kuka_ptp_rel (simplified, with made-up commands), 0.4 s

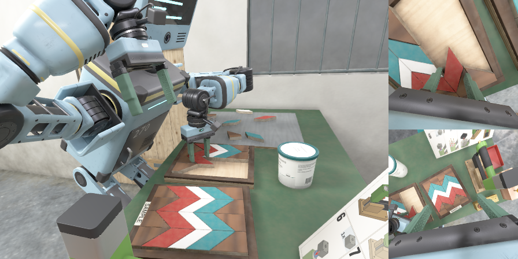R joints 163 66 -77 120 -70 115 -123, 399 -332 331, 33 -8 -94, -1 -100 8, 110. L joints 129 8 -91 117 93 -87 75, 346 -34 51, -1 0 -100, -57 -82 1, 52. Torso joints 266. Base. Camera 670 -705 444, -42 83 -36, 90 42 -7

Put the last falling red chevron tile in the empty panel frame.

R: PTP_REL {A1 0.01, A2 -0.06, A3 -0.01, A4 -0.01, A5 0.01, A6 0.00, A7 0.05}
L: PTP_REL {A1 0.56, A2 9.14, A3 2.12, A4 5.18, A5 1.71, A6 -1.94, A7 -15.33}
